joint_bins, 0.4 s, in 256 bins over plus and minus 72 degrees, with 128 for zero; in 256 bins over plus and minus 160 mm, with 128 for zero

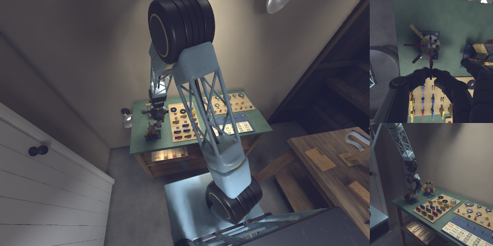R joints -20 33 -2 117 13 23 12, 637 210 147, 11 11 -99, 99 -10 10, 0, tips 0 -13 176, 30 79 178, 0 9 177, -30 19 178. Torso joints 559. Camera 12 185 904, 60 -16 -79, -26 -96 0

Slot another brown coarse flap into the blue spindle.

127 129 128 128 128 128 129 0 128 128 128 128 128 128 128 128 128 128 128 128 128
